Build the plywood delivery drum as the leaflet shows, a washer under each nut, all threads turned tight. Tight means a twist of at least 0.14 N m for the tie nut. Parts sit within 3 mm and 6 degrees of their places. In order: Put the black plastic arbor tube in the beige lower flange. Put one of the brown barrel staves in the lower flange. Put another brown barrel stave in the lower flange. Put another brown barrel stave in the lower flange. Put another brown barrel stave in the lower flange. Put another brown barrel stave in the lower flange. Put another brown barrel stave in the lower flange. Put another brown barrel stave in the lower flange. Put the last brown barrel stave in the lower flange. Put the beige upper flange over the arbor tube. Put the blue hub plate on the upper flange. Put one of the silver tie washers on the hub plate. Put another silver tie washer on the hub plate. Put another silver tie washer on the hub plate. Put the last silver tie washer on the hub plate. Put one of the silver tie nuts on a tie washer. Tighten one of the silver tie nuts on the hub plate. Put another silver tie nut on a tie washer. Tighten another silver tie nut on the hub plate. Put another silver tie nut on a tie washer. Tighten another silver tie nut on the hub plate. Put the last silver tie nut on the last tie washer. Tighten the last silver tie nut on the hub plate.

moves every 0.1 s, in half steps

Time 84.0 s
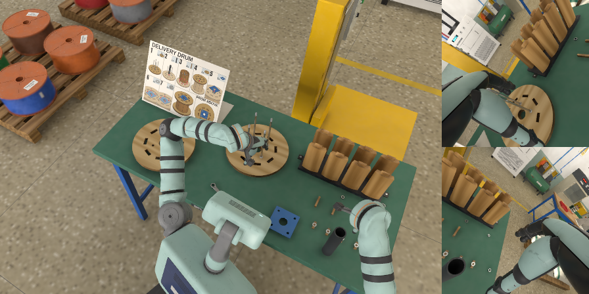C555 R601738350500600500575500567081t513490603i518589604m503590605e586731270 L526757420500600500425500433081t513510603i518411604m503410605e450745438

R498496499 L498496499
R496494498 L497494496
R496484495e499490502 L496484495e496486495
R494472495501500498500e496478498 L496474495501500498500e489470490
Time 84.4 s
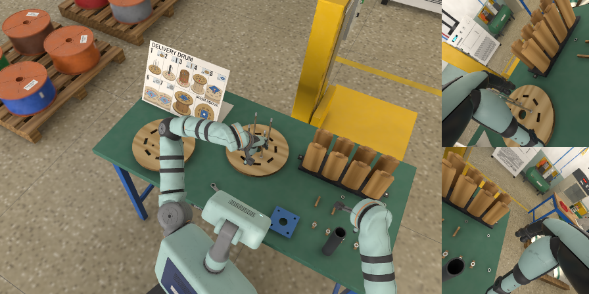C555 R601735350500600500575500567081t513490603i518589604m503590605e585731270 L526754419500600500425500433081t513510603i518411604m503410605e450743437

R492464494e495466497 L494464495e488460489
R494458495e493458496 L494458495e489454487
R497452496e489452499 L496452498e491448486
R498448499e490450502 L498446499e494448486
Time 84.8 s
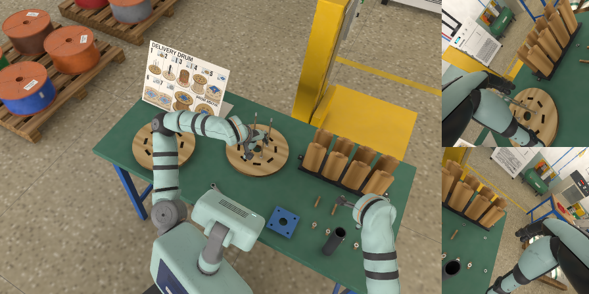C555 R600725349500600500575500567081t513490603i518589604m503590605e583721269 L525744419501600500425501433081t513510603i518411604m503410605e446732434

R500448500501500498500e490450502 L498448499e494448486
R500452500e489452499 L498454499501500498500e493452487
R496458498e490456497 L499458497e494456490
R498458499e491456500 L498458499e496456491
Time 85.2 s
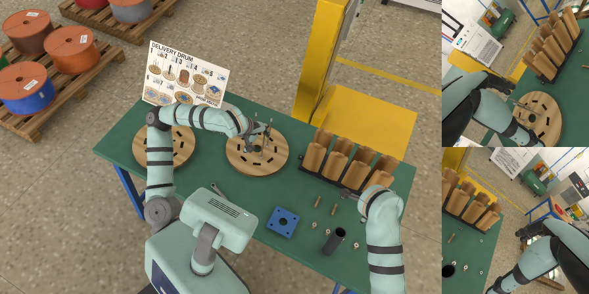C555 R600715349501600501575499567081t513490603i518589604m503590605e580710269 L525734419501600500425501433081t513510603i518411604m503410605e444721431

R501456498e491454500 L498458499e497454489
R499460497e492456498 L498460499e496456491
R498460499e491456500 L498458499e497456489
R498460499e492458503 L498460499e498458490
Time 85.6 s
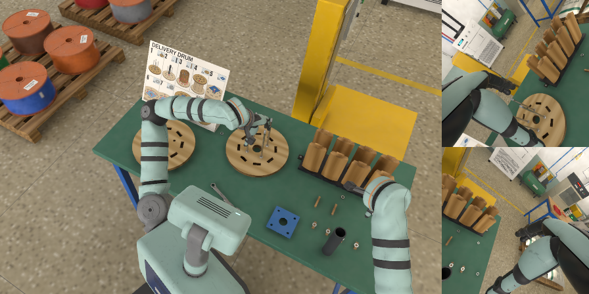C555 R600706349501600501575499567081t513490603i518589604m503590605e578699268 L525725419501600500425501433081t513510603i518411604m503410605e442711429

R498458499e492460503 L498458499e500458491
R500460500e492458503 L501458498e500458491
R500462500e493460501 L499462497e499458493
R499460497e493458501 L498460499e497458492
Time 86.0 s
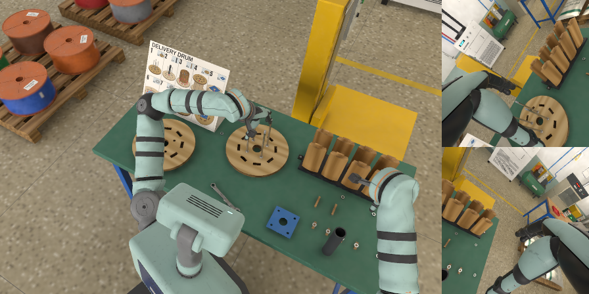C555 R600698349501600501575499567081t513490603i518589604m503590605e576690268 L525717419501600500425501433081t513510603i518411604m503410605e442701426

R498458499e492458503 L498458499500500500500e500458491
R498458499e491458504 L498458499e500458491
R498462499e492460503 L500462500e499462493
R500464500500500500500e492460503 L500464500e501462494
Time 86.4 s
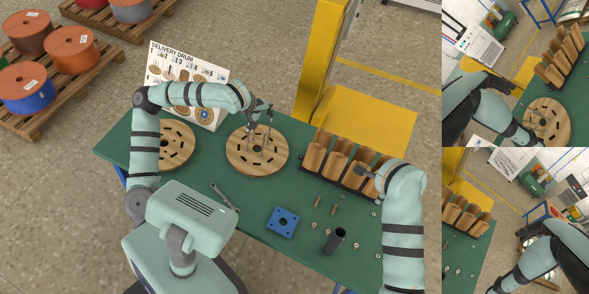C555 R600690350501600500575499567081t513490603i518589604m503590605e574680268 L526708419501600500425501433081t513510603i518411604m503410605e441692424

R500462500e492458503 L498462499e501462494
R498460499e490456502 L498462499500500500500e501462494
R499462497500500500500e490456502 L498462499e501462494
R498460499e489454503 L498460499e501460494
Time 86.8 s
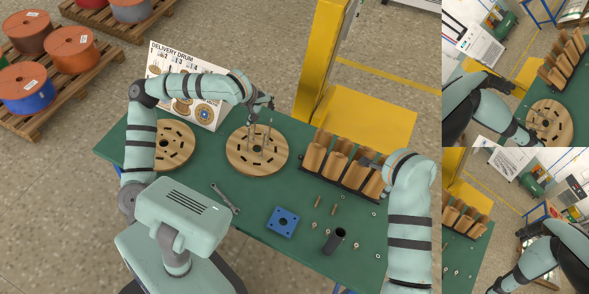C555 R601681350500600500575500567081t513490603i518589604m503590605e571671268 L526700419501600500425501433081t513510603i518411604m503410605e440683423

R500460500e489452503 L500458500500500500500e503460495
R500464500500500500500e490454502 L500464500e502462496
R500472500e496460500 L500472500e499464497
R500482500e498474499 L498482499e501476498
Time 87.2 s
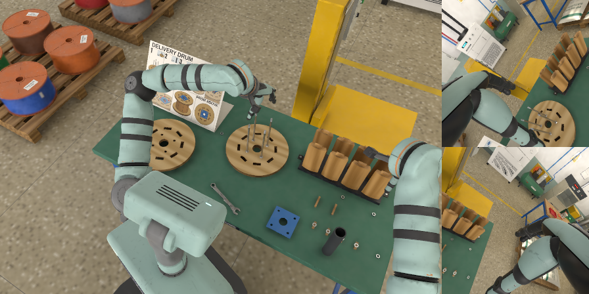C555 R601675350500600500575500567081t513490603i518589604m503590605e569661268 L526694419501600500425500433081t513510603i518411604m503410605e440674422

Re499488502 L498492499e503490499
hold
L499494497500500500500
L499494497
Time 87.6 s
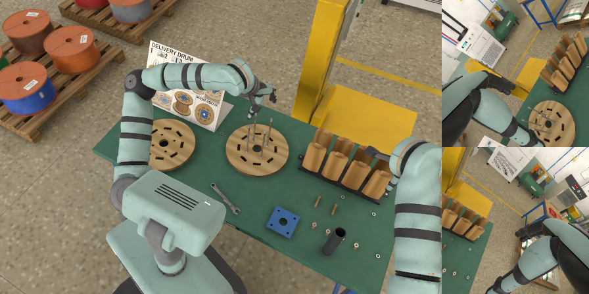C555 R601675350500600500575500567081t513490603i518589604m503590605e569659267 L526694420500600500426500433081t513510603i518411604m503410605e440673422

hold
hold
B503502506
B509508520
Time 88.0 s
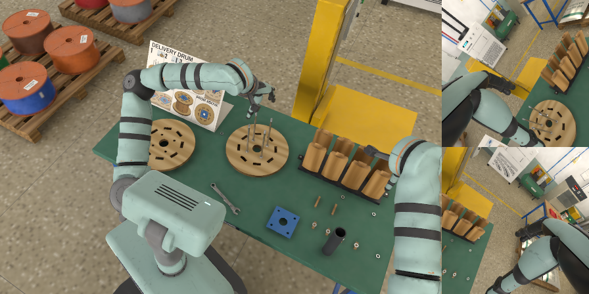C555 R601674351500600500574500567081t513490603i518589604m503590605e569659269 L526693420500600500426500433081t513510603i518411604m503410605e439673422

R500496504499500502500 B515515536
R496498516 B520521550
B524526560
B526527563
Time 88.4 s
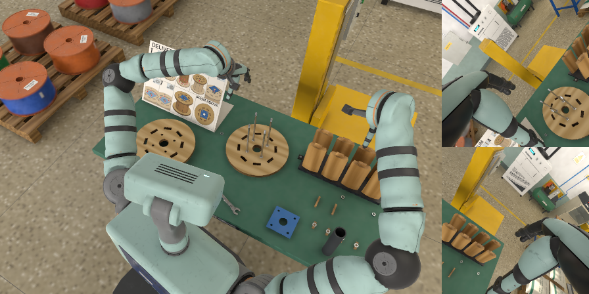C555 R592675388499600500562501579081t513490603i518589604m503590605e574659297 L506694443500600500438500421081t513510603i518411604m503410605e423673429

B525526560
B522522552
B516516539
B509509523
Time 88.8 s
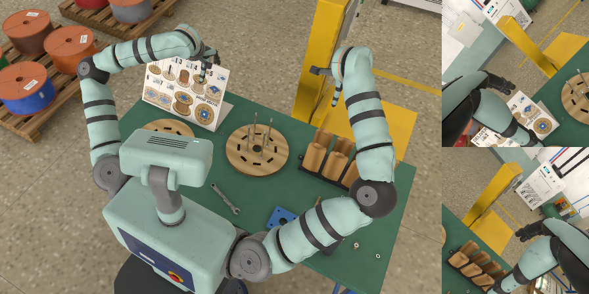C555 R578675418500600499550501587081t513490603i518589604m503590605e575659326 L485694461501600500450500413081t513510603i518411604m503410605e404673434

hold
hold
hold
hold
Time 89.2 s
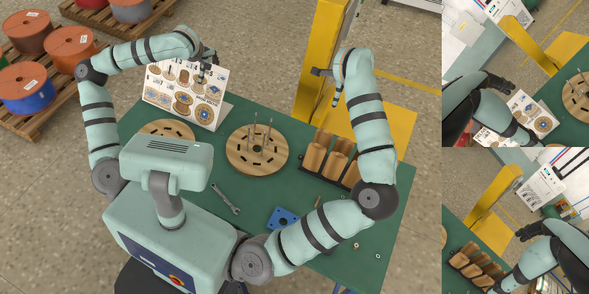C555 R579674416500600500549500587081t513490603i518589604m503590605e574659329 L486693458500600501451501413081t513510603i518411604m503410605e403673434

hold
hold
hold
hold
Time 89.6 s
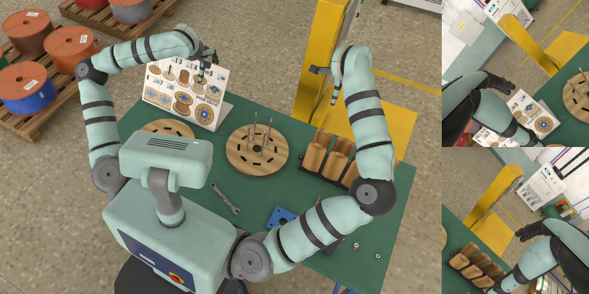C555 R578675418500600499549501587081t513490603i518589604m503590605e574659329 L485694460500600500451500413081t513510603i518411604m503410605e403673434

hold
hold
R504518484t500505501i500495501m500495500 L479514501500504500500
R507540470t500510501i500490501m500489500 L456532507500508500500
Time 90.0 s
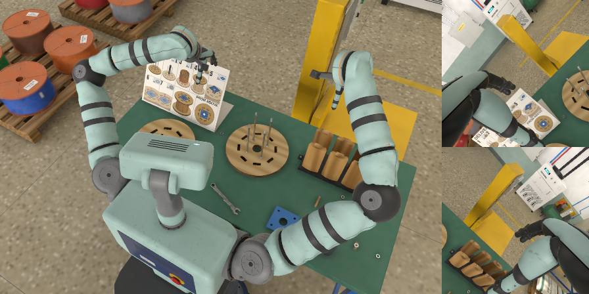C555 R579678415500600500549500587081t513492604i518586605m503587605e575660327 L483696460500600500449500414081t513510603i518411604m503410605e401674434

R508558454500498500500t500508501m500488500 L436546510500510500500
R510572442t500505500m500495500 L423554510500514500500
R515584431500498500500t500502500 L418558507500516500500
R518592426t500511501i500493501m500497500 L416560506500516500500
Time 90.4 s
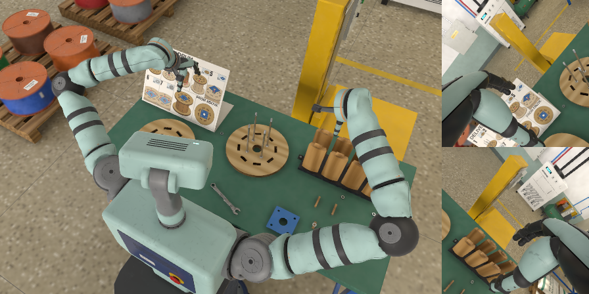C555 R582695403501600501548499588067t513500605i518579605m503579605e584668313 L466709463501600501440501420081t513510603i518411604m503410605e383683431

R519594424499498502500t500502500i500498500m500498500 L417562509499516502500
R518594426t500509500i500494500m500497500 L418562512497514501500
R519596429497498501500t501519498i500488499m500493499 L418562512497514501500
R519596429t500497500i500502500m500499500 L418562512499516502500
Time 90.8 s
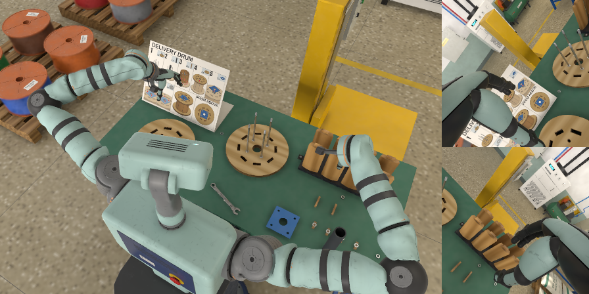C555 R586715388500600500547500588051t513510605i518571606m503575605e588681295 L450722465501600500432500427081t513510603i518411604m503410605e366689419

R518594426499498502500m500502500 L423556510500514500500
R516594425 L431550507500512500500
R518594426500498500500m500502500 L448538505500510500500
R520594427498496499500 L465524502500506500500
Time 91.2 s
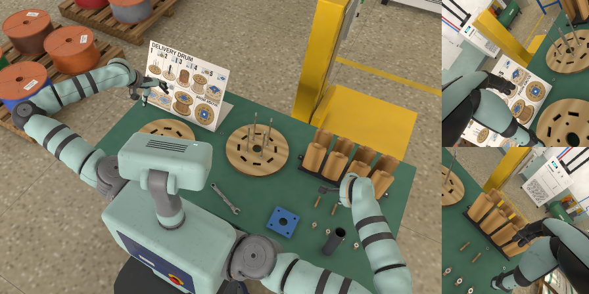C555 R590739370500600501545499589062t513502605i518577606m503577605e584692277 L434734467501600500425501434081t513510603i518411604m503410605e358690409

R519594429e469540437 L483512503501504503500
R516586434
R512572446 L500496500500500500500
R511558456500498500500
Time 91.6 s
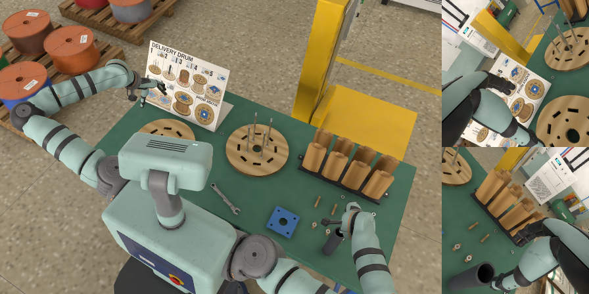C555 R593758357500600500544500590063t513502605i518577606m503577605e577698265 L433735468500600501424501435081t513510603i518411604m503410605e358689407

R507540474
R502526487
R500514496
hold
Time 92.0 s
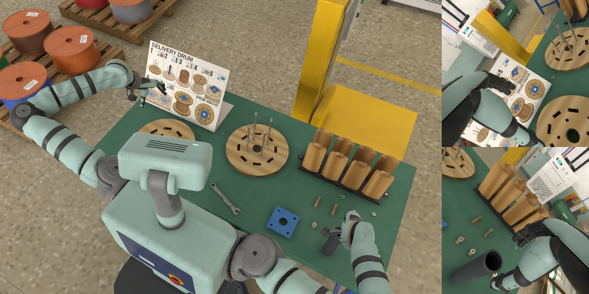C555 R594764354500600500544500590063t513502605i518577606m503577605e576699263 L433735468500600501424501435081t513510603i518411604m503410605e358689407

hold
L499498497
hold
hold
R498496499 L499496497
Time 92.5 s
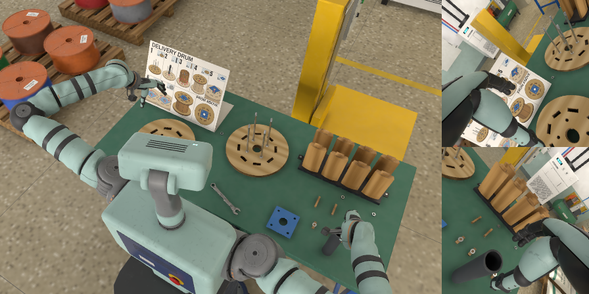C555 R594764354500600500544500590063t513502605i518577606m503577605e576699263 L433735468500600500424501435081t513510603i518411604m503410605e358689407

R498494499 L499494497
hold
hold
hold
R497518501e508484515
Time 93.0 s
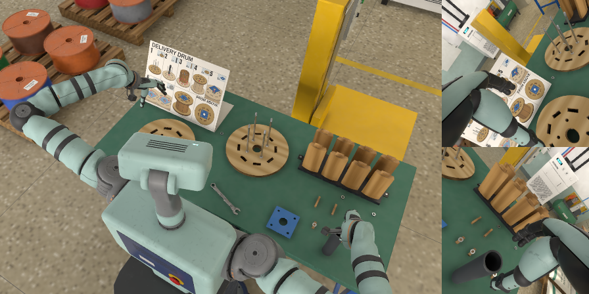C555 R594763354500600500544500590063t513502605i518577606m503577605e576699263 L433735467500600501424501435081t513510603i518411604m503410605e358689407

R496540503e517478529
R496548503e519490528 L498498499
R499544502e519494528
R500540500
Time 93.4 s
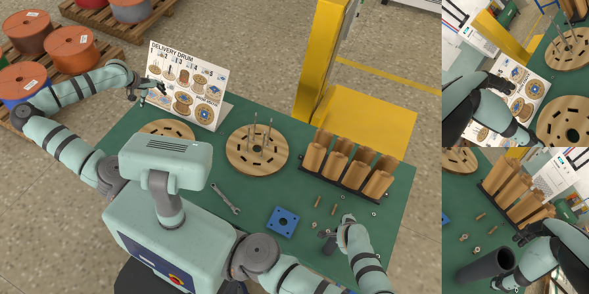C555 R593773355500600500544500590063t513502605i518577606m503577605e580695269 L433735468500600501424501435081t513510603i518411604m503410605e357690407

R499534497
R499518497
hold
hold
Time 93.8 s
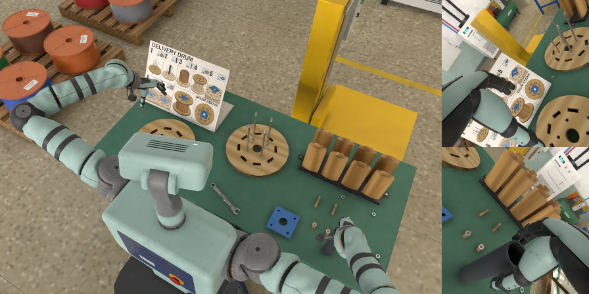C555 R594778355500600500544500590063t513502605i518577606m503577605e582695272 L433735467500600500424501435081t513510603i518411604m503410605e357690407

Ri500499500m500497500
Rt500506500i500493500m500492500
Rt500510500i500490500m500488500
Ri500490500m500488500
Rt500509500i500489500m500490500
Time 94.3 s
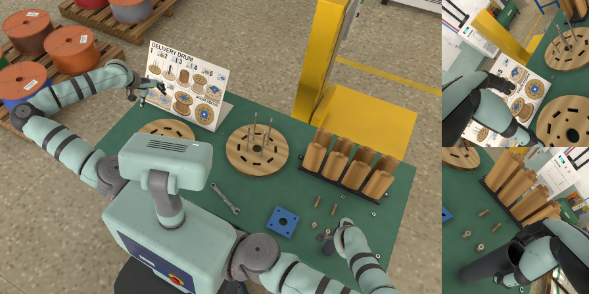C555 R594778355500600500544500590045t513509605i518568606m503566605e582695271 L433735467500600500424501435081t513510603i518411604m503410605e357690407

Rt500509500i500495500m500495500
Rt500504500i500497500m500499500
Rt500506499i500494499m500497499
Rt501515497i500488497m500493498
Rt502522494i499484495m500491497
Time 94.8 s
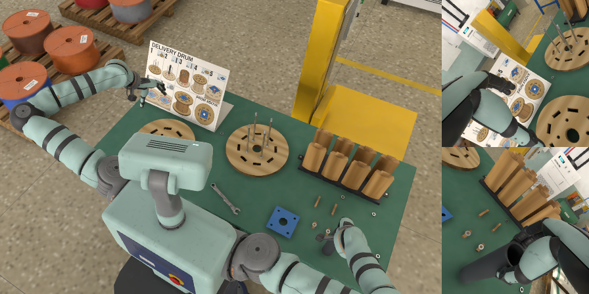C555 R594778355500600500544500590034t513514605i518561605m503561605e582695271 L433735467500600500424501435081t513510603i518411604m503410605e357690407

Ri499485496
R498490499i499485497m500490498
R498480499t501517497i500488498m501492499
R499476497
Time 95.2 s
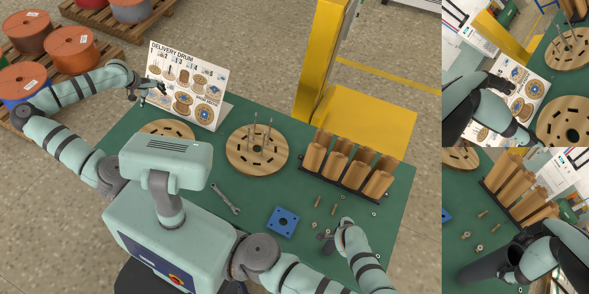C555 R593776355500600500544500590034t513514605i518560606m503560606e581695271 L433735468500600500424501435081t513510603i518411604m503410605e357690407

R499474497
R498474499i499489497
R498478499t501517497m500493498
Ri499490498
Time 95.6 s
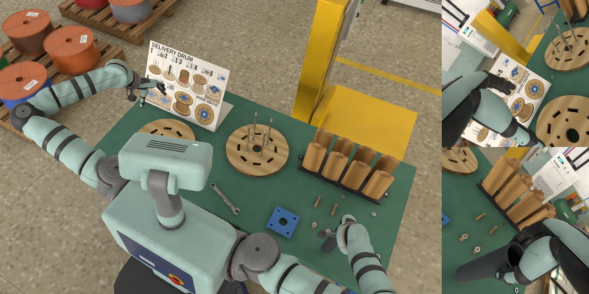C555 R593772355500600500544500590034t513513605i518559605m503559606e579695268 L433735467500600500424501435081t513510603i518411604m503410605e357690407

R499494497t500516497i499491498m500494498
Rt500515497
Rt500514497i499492498
R496496503t501517497i499490498
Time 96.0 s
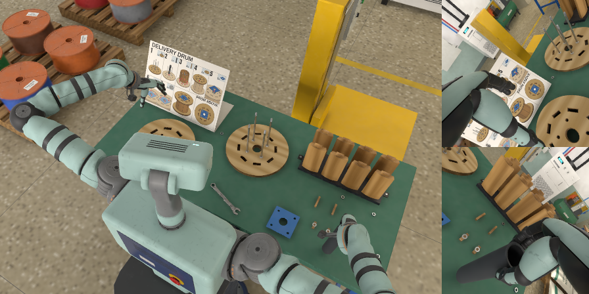C555 R593772355500600500544500590034t513513604i518560605m503559606e579695268 L433735467500600500424501435081t513510603i518411604m503410605e357690407

R483496516t502525494i499485496m500491497
R466496532t502526494
R448496550t502527493i499483495m501490496
R434498563
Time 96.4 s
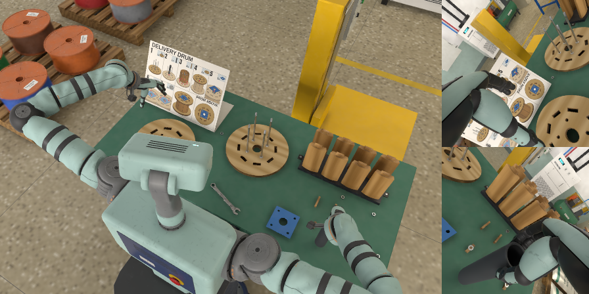C555 R585772364500600500544500590033t513514605i518559605m503559605e584694275 L433735467500600501424501435081t513510603i518411604m503410605e357690407

R429498569
R425498572e540476624
R424496569e525458643
R427494568501500498500e513468641
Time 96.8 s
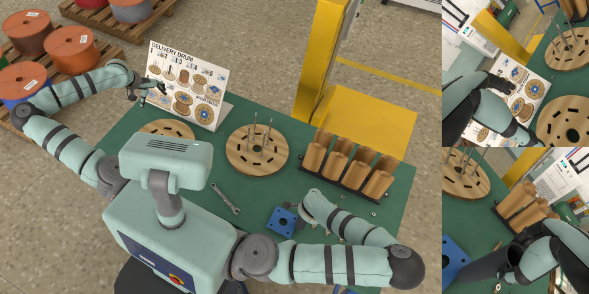C555 R569772380501600500544500590033t513514605i518559605m503559605e593689302 L433735468500600501424500435081t513510603i518411604m503410605e358689407

R425496567
R424496569
R424496569
R424496569e462494622
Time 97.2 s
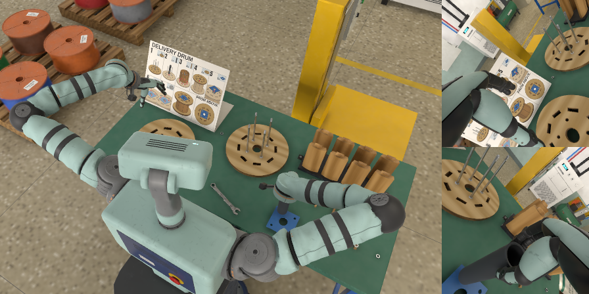C555 R554772394501600500544500590033t513514605i518559605m503559605e591687332 L433735468500600500424500435081t513510603i518411604m503410605e357689407

R425496567e451490614
R425496567e444494604
R427496568501500498500e443502594
R427496568e441510584
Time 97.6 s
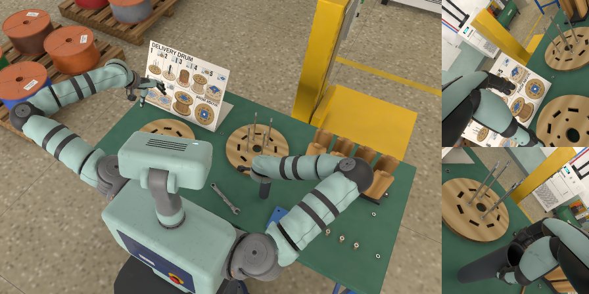C555 R537772410502600499544500590033t513514605i518559605m503559605e579686356 L433735468500600500424501435081t513510603i518411604m503410605e357689407

R430496570e443512572
R436496568e440514564
R450496567
R467496564
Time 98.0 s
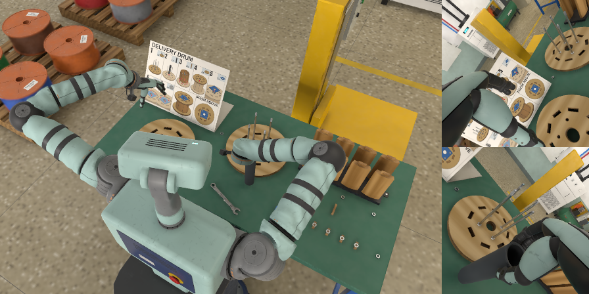C555 R522772428502600499544500590033t513514605i518559605m503559605e566688371 L432735468500600500424501435081t513510603i518411604m503410605e357689407

R482496565
R497496568
R512496569 L502496496
R521498569
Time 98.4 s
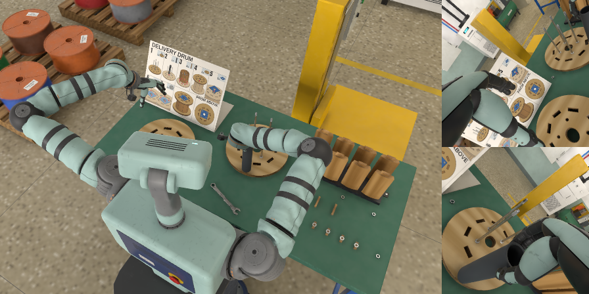C555 R521772444502600499544500590033t513514605i518559605m503559605e559693377 L433735468500600500424501435081t513510603i518411604m503410605e357689407

R524498562
R527498557
R529498553
R530496551
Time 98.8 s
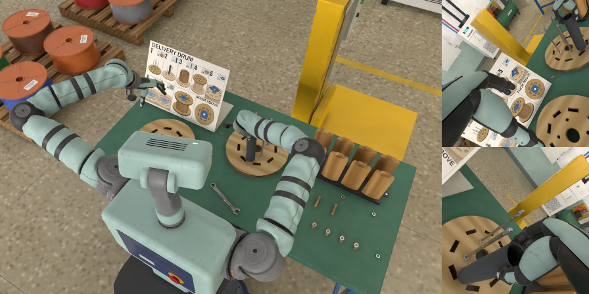C555 R526772457502600499544500590033t513514605i518559605m503559605e556698380 L433735468500600500424501435081t513510603i518411604m503410605e357689407

R530498551
R533498550
R531498545
R526498536
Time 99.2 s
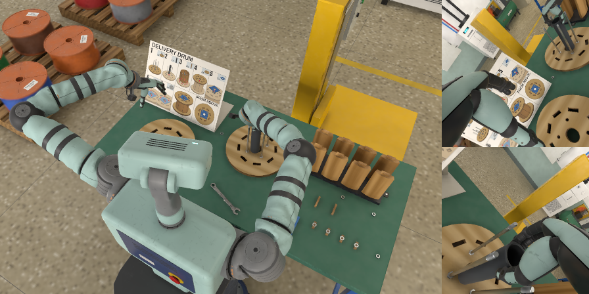C555 R531773468501600499544500590033t513514605i518559605m503559605e552703383 L433735468500600500424501435081t513510603i518411604m503410605e357689407

R518496518
hold
R506496496
hold
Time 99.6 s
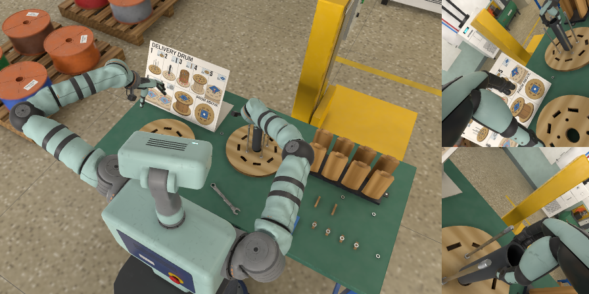C555 R533773470502600500544500590033t513514605i518559605m503559605e551705384 L433735468500600500424501435081t513510603i518411604m503410605e357689407

hold
hold
hold
R504496497
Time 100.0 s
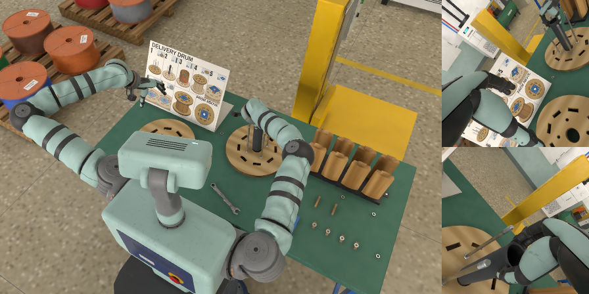C555 R533773470502600500544499590033t513514605i518559605m503559605e551705384 L433735468500600500424501435081t513510603i518411604m503410605e357689407

hold
hold
hold
R504500493
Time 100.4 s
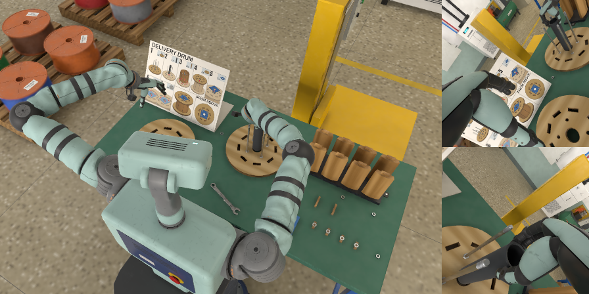C555 R533773470502600500544499590033t513514605i518559605m503559605e551705383 L433735468500600500424501435081t513510603i518411604m503410605e357689407

R505504489502500501500
hold
hold
hold
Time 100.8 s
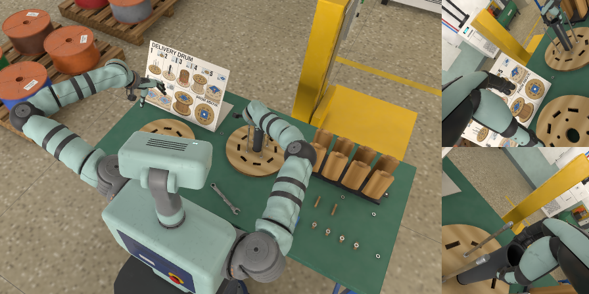C555 R534774469501600500544499590033t513514605i518559605m503559605e552705383 L433735468500600500424501435081t513510603i518411604m503410605e357689407

hold
hold
hold
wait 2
R502500496
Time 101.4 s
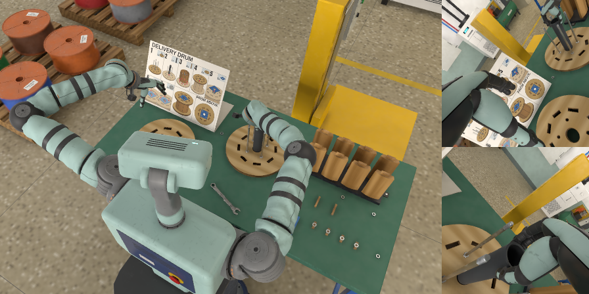C555 R534774469502600500544499590033t513514605i518559605m503559605e552705383 L433735468500600500424501435081t513510603i518411604m503410605e357689407

R503506499499500502500
R503510499
R502510496
R500508496
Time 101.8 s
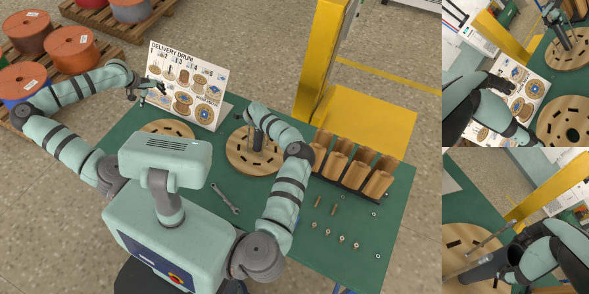C555 R534777469501600500544500590033t513514605i518559605m503559605e552707383 L433735468500600500424501435081t513510603i518411604m503410605e357689407

R500508496
hold
hold
hold
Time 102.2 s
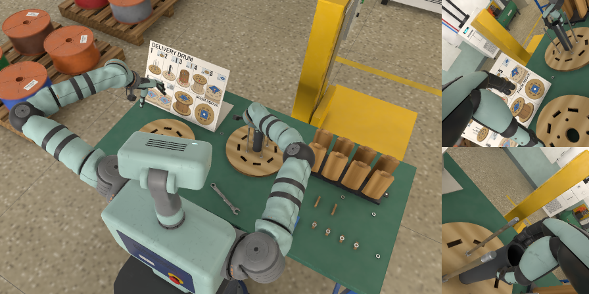C555 R534777469501600500544500590033t513514605i518559605m503559605e552708383 L432735468500600500424501435081t513510603i518411604m503410605e357689407

hold
R501496498
hold
hold
